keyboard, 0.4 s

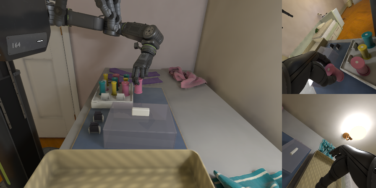R -91 9 285, 0 100 0, 99 0 -13, 81, tips 13 -10 103, 18 89 104, 3 90 105, -11 90 102, -24 88 86. L 1 235 613, -1 100 -4, 43 4 90, 25, tips 13 -20 104, 20 -58 105, 5 -56 105, -8 -34 52, -17 -33 47. Base. Camera 1143, 2 43 90, 100 -5 0

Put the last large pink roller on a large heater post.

L> a77 r32 w44 e5 x15 ring -1 0 -2 little 0 0 -2
